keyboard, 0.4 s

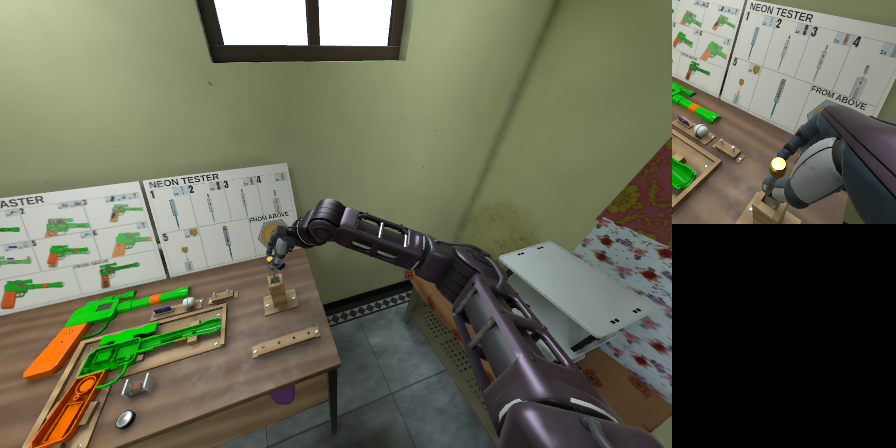R -154 388 369, -48 84 -26, -48 1 88, 9, tips 13 23 104, 13 55 105, 5 35 60, -8 34 53, -18 32 48. Base. Camera 559, 0 61 80, 100 0 0

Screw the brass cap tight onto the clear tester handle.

> a1 r1 i13 q44 l7 middle 0 1 1 ring 0 0 1 little 0 0 1
